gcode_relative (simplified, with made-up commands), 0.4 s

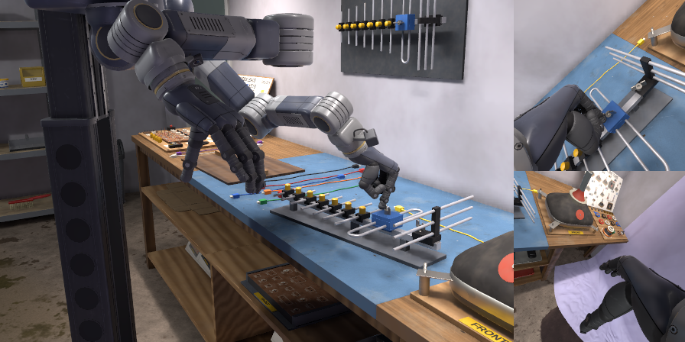R 291 -461 263, 0 0 -100, 94 -34 0, 96, tips 15 -12 123, 21 106 124, 4 106 125, -13 107 122, -28 104 102. L 575 -77 98, 0 0 -100, -89 -45 0, 0, tips 21 -44 80, 18 -48 125, 6 -44 75, -10 -40 66, -23 -39 59. Base. Camera 412 -1166 452, -9 96 -24, 100 9 -4

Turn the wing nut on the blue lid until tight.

T1 G91 G1 X-0.3 Y0.0 Z0.1
T2 G91 G1 X10.6 Y4.9 Z0.2
